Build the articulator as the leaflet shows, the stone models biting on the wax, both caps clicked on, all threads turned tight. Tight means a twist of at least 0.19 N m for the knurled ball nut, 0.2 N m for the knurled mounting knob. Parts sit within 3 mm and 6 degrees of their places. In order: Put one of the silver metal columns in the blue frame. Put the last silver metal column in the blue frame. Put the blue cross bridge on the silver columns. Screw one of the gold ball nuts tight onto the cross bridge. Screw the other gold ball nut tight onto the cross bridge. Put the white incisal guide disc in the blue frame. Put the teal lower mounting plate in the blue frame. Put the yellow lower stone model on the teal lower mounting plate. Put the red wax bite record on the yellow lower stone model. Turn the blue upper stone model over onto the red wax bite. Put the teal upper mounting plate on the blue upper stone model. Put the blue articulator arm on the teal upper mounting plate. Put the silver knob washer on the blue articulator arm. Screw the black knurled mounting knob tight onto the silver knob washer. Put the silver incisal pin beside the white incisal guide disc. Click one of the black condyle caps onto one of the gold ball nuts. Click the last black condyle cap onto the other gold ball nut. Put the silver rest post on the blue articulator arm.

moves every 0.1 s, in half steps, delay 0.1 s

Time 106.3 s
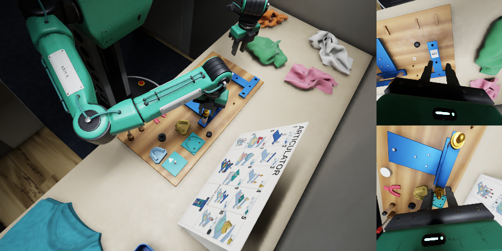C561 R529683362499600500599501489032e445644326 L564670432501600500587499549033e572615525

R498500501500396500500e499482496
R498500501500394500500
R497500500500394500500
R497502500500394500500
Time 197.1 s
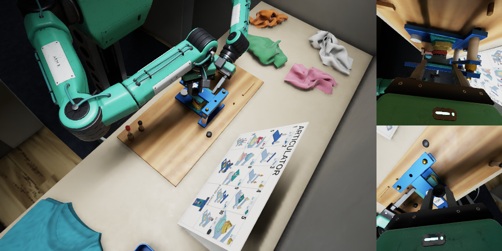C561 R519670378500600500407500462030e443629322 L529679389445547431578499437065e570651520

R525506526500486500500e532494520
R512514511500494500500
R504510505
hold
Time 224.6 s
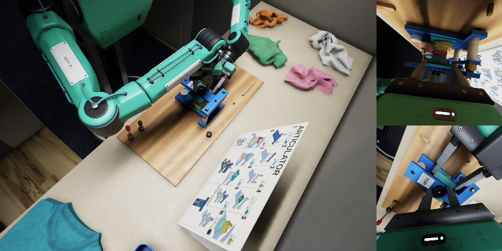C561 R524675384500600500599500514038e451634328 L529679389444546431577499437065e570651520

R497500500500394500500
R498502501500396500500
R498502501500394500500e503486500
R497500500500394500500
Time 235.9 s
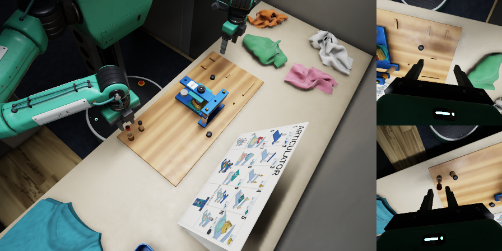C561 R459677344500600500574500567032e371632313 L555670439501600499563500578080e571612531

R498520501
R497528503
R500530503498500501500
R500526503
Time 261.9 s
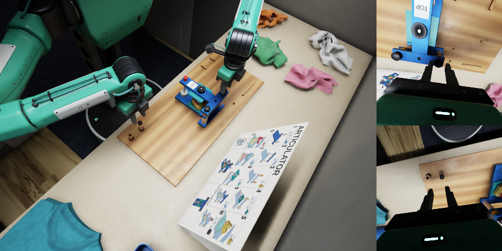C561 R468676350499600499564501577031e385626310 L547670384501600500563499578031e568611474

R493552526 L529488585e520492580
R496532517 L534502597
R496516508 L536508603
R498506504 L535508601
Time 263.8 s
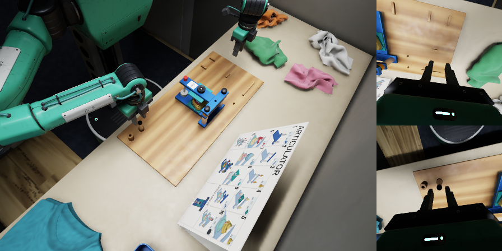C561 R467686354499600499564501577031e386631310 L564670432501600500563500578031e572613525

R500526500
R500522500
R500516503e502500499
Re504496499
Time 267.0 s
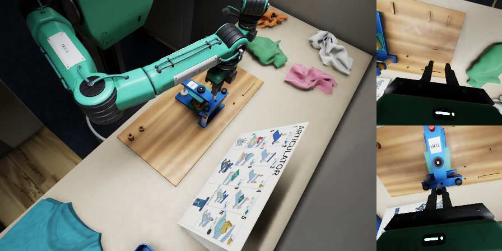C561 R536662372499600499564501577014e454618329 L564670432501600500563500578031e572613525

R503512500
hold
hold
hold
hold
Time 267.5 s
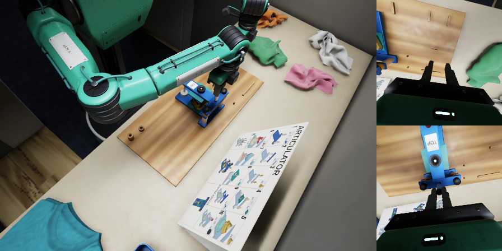C561 R537664372499600499564501577014e455619330 L564670432501600500563500578031e572613525

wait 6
R498506501
R498512501
R498514501502500499500
R498512501
hold
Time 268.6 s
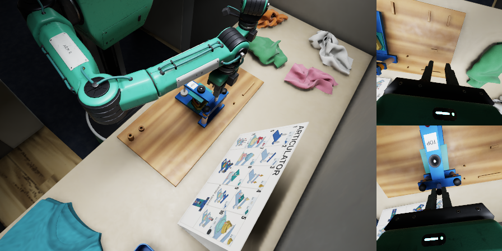C561 R537665372499600499564501577014e455620330 L564670432501600500563500578031e572613525

hold
hold
hold
R497506500
R497508500
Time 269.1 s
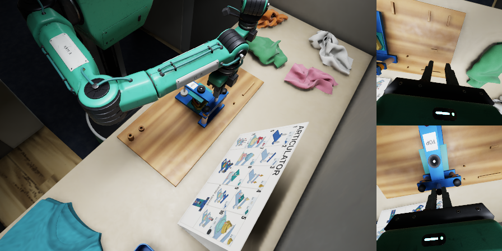C561 R538666372500600500564500577014e455621330 L564670432501600500563500578031e572613525

R497510500
R497508500
R497506500
hold
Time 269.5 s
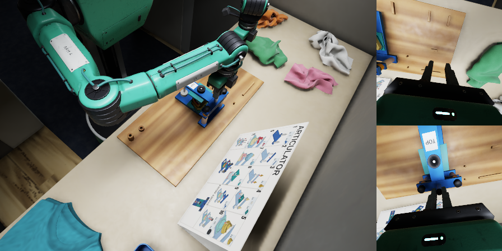C561 R538668372500600500564500577014e455622330 L564670432501600500563500578031e572613525

hold
R497504500500500500510
hold
hold
hold
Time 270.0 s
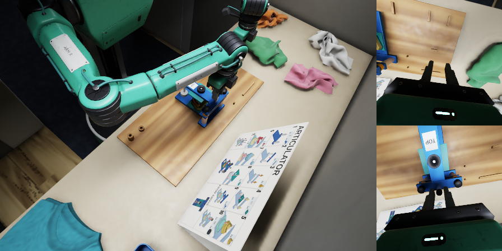C561 R538668372500600500564500577024e455622330 L564670432500600500563500578031e572613525

hold
hold
R497488500
R493474498
R475456492
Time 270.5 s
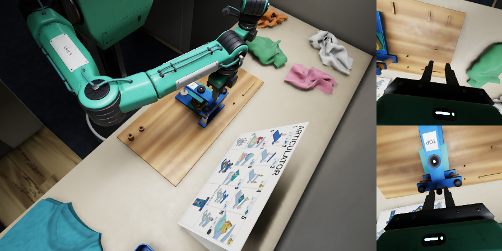C561 R537667372500600500564500577024e455621330 L564670432501600500563500578031e572613525

R452450483
R427456472e445474465
R412470467
R405478464
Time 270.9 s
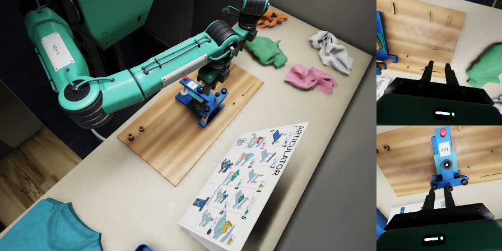C561 R526657368500600500564500577024e447617325 L564670432500600500563500578031e572613525

R407480463
R419480469
R434484474
R455490483498500501500
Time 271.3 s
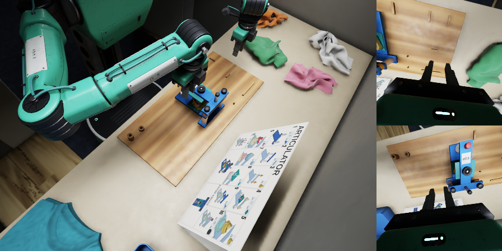C561 R508652361501600500564500577024e430616317 L564670432501600500563500578031e572613525

R472496492
R487498497
R494500499
hold
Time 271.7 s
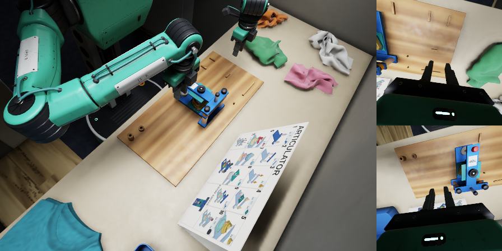C561 R503651359500600499564500577024e424615314 L564670432501600500563500578031e572613525

hold
hold
hold
hold
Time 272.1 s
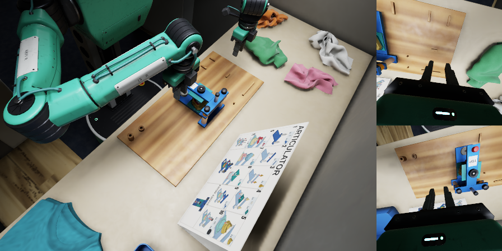C561 R503651359500600499564501577024e424615314 L564670432501600500563500578031e572613525

hold
hold
hold
hold
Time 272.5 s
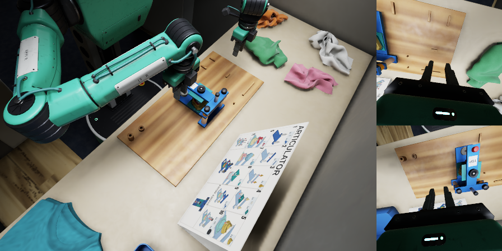C561 R503651359500600499564501577024e424615314 L564670432501600500563500578031e572613525

done
